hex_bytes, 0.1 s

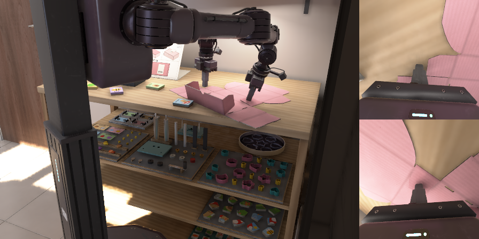R 290 483 1327, -20 94 27, -26 22 -94, 0. L 120 494 1543, 0 100 1, 60 1 -80, 0. Base. Camera 506, 0 40 92, 100 0 0

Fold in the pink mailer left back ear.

800800800800800800FFF80483D7FB800800800FFF800800800
